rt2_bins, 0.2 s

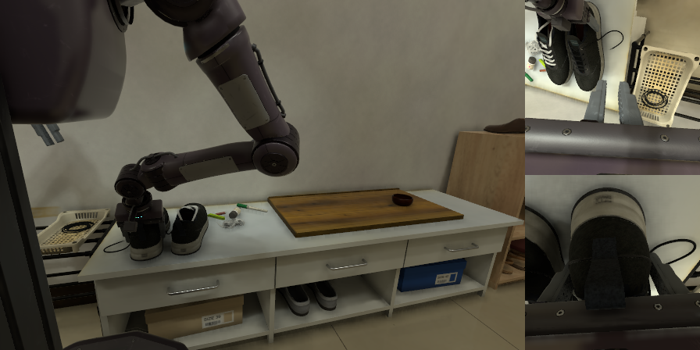R 393 -82 448, 42 1 -91, -5 100 -1, 81. L 433 121 724, 0 -34 -94, 1 94 -34, 14. Base. Camera -331 -235 808, 93 -25 -25, -26 -97 2

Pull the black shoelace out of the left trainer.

0 128 130 153 128 128 131 89 134 122 131 129 124 126 223 128 128 128
